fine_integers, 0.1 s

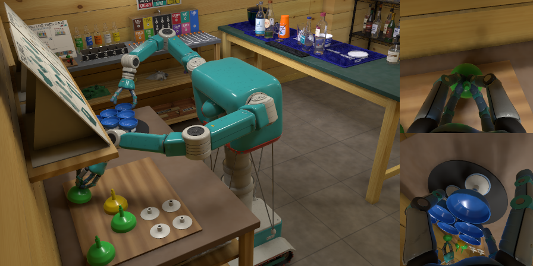R 428 -385 109, 37 27 -89, -58 81 1, 100, tips 0 -56 123, 96 0 108, 0 57 123, -96 0 109. L 746 140 83, 69 -10 -71, 39 -78 49, 10, tips 0 11 122, 10 0 122, 0 -13 123, -14 0 123. Base. Camera 796 1289 871, -37 -79 -49, -89 45 -5
42814,-38520,10874,-8181,25575,2052,10006,0,-5645,12318,9582,0,10835,0,5701,12330,-9586,0,10860,74575,13971,8317,25016,8110,9647,1031,0,1061,12160,960,0,12190,0,-1309,12327,-1397,0,12317,0,0,0

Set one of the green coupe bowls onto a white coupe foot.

42147,-38209,13833,-7389,25867,1923,9986,0,-5595,12343,9545,0,10882,0,5723,12306,-9577,0,10902,72155,13756,11138,24869,8234,8901,9,0,684,11975,289,0,11909,0,-335,11835,-313,0,11825,18,2,-3
